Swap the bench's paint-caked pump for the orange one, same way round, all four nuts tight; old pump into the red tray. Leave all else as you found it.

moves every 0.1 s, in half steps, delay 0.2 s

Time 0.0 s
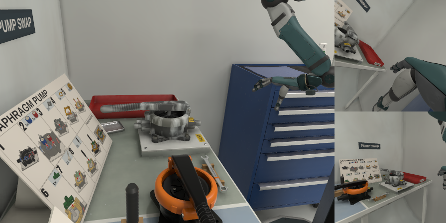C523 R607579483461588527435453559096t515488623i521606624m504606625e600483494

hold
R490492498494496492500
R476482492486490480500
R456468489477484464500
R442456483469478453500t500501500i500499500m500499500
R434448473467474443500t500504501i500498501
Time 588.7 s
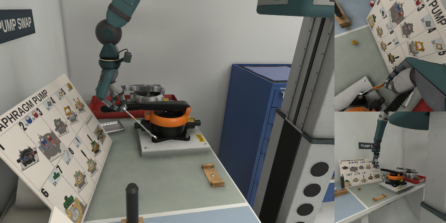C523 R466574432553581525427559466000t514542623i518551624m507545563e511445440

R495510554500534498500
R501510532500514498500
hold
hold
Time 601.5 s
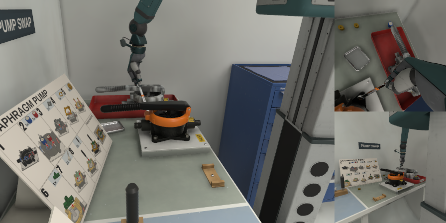C523 R476575502529579446463561570000t513544622i517552624m507545563e519444487

R634500476500620500500
R623498448500618498500
R609498424500618498500
R575498433500590498500
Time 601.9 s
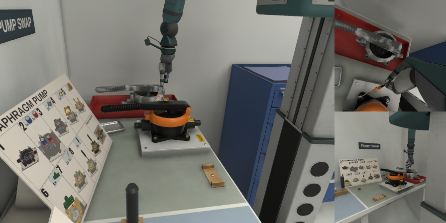C523 R501575502479580444529560574000t513544622i517552624m507545563e526432496

R533498467
R508492502500506500500
R506482518
R489480540500472500500
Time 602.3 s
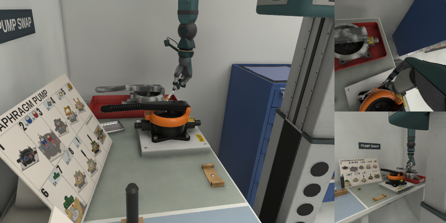C523 R512575492454580461562560551000t513544622i517552624m507545563e525427492

R445486569500430500500
R399494580500398500500
R373500566500386500500t506522489i506470481
R361502534500384500500
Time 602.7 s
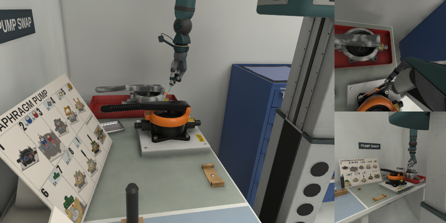C523 R506571502469580448541560568000t513544622i517552624m507545563e529425496

R356500503500382502500
R359498470500384502500
R363500440500382502500
R378500414500384502500
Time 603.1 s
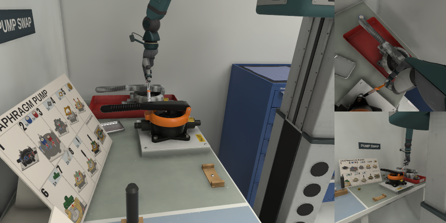C523 R479571507518579442477561576000t513543622i517551624m507545563e524436494

R400500390500384502500
R434500401500408502500
R471500445500454502500
R496500486500488502500
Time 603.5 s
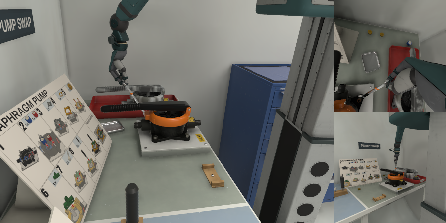C523 R459571493552579469432561541000t514543622i517551624m507545563e515452479

R502500502
R500500500
R506504496
R520508498500502502500
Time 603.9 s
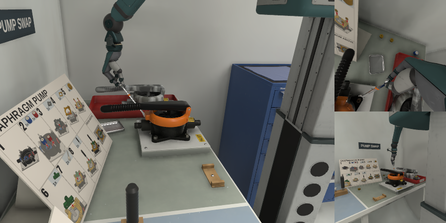C523 R456571487557580480425560526000t514543622i517551624m507545563e513454475

R530510501500502504500
R526512502
R516514504500504500500
R514508512500514500500
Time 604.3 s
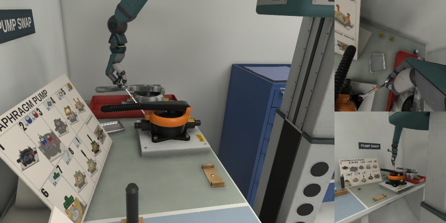C523 R459573487556581480424559527000t514543622i517551624m507545563e514451475

R521504536500536498500
R541504563498566496500t506522491
R567506579498592496500
R593506576498608496500
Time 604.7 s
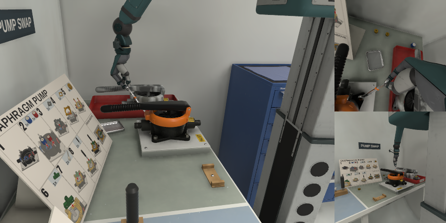C523 R463574490553581474428559536000t513543622i517551624m507545563e514450478

R613504556500614498500
R627502532500618498500
R634500504500620498500
R630498476502618498500
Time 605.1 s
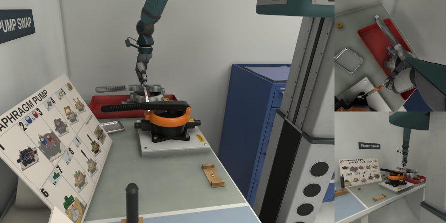C523 R479575503523579444471561574000t513544623i517552624m507545563e521442490

R621500446502618500500
R609500422502618500500
R577498433500590498500
R533496467
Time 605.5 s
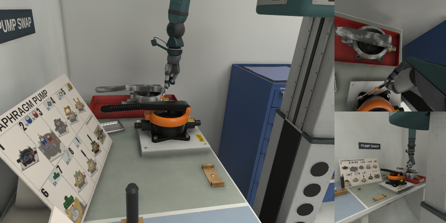C523 R506575498468580449545560566000t513544623i517552624m507545563e526430496

R508490502
R506482516500496500500
R487480538500472500500
R443490569500428502500
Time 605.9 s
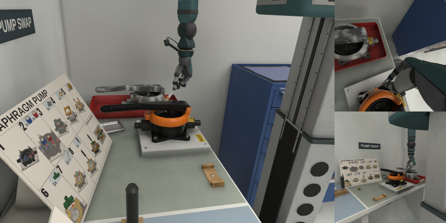C523 R513574493455580461562560551000t514543623i517551624m507545563e526427493

R401496582500396502500
R377500568500386502500
R361500536500384502500
R356500503500384502500
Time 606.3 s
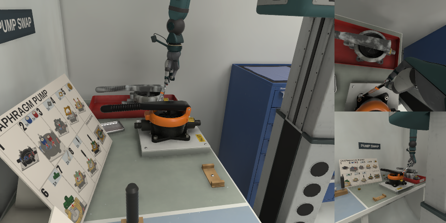C523 R500572506481580443527560575000t514543623i517551624m507545563e529427497

R357498470500384502500
R365498442500384502500
R380500414500384502500
R398500388500382502500t505522489i506470480
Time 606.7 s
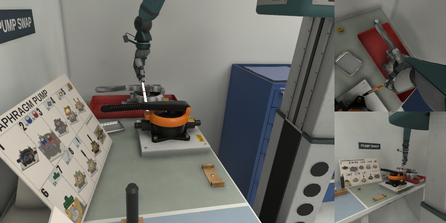C523 R473572505529579447462561570000t514543623i517551624m507545563e521441491

R434500401500408502500
R471500447500454502500
R496500486500488502500
R502500500
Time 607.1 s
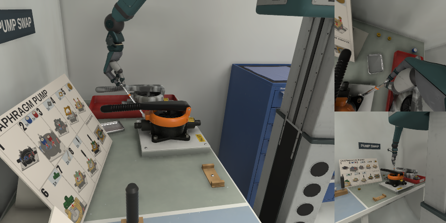C523 R456572487557580479425561527000t514543623i517551624m507545563e514454476

hold
hold
R500500496
R500500496
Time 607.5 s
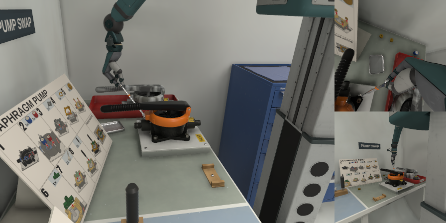C523 R456572487557580480425560526000t514543623i517551624m507545563e513454475

hold
hold
hold
R512502500500498500500
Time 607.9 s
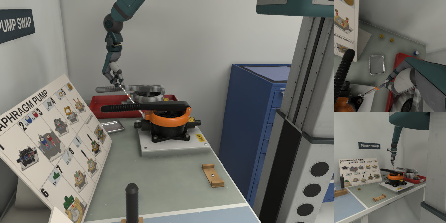C523 R456572486557580480425560526000t514543623i517551624m507545563e513454474

R522508500500496500500
R524512500
R520516498
R514512508500508498500
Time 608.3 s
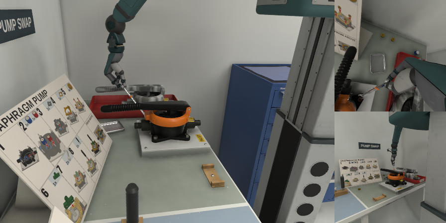C523 R459573486557580481424560525000t514543623i517551624m507545563e513452474

R514506522500522498500
R533506549500552498500
R561504571500580500500
R589502578500602500500
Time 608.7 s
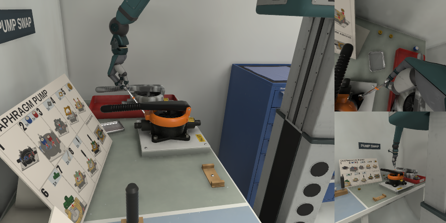C523 R461574489555580475427560533000t514543622i517551624m507545563e514452476

R611502568500614500500
R625502546500618500500
R632502520500618500500
R634504494498618500500t504522491i506469480
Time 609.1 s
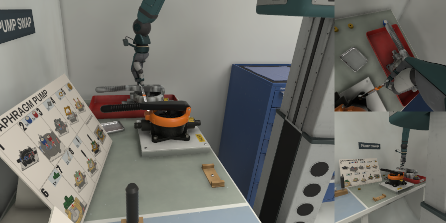C523 R479575503524580445468560573000t514543622i517551624m507545563e520442488

R629504466498620498500
R617504440498618498500
R597502424498610498500
R557500445500568500500
